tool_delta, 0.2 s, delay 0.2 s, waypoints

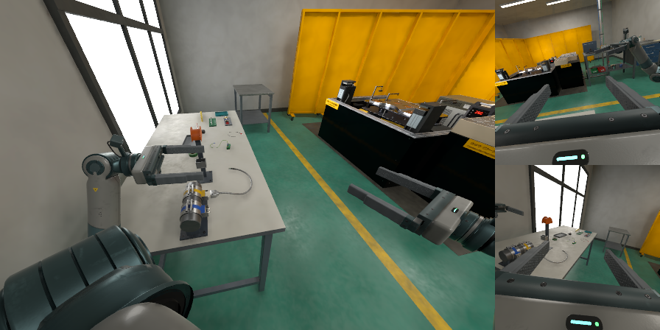R 326 298 341, -52 7 85, 86 0 52, 128. L -147 294 427, 98 7 18, 18 4 -98, 128. Camera 641, 0 59 81, 100 0 0

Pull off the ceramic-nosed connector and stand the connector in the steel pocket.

R499500500500500500500 L463481557499481500500
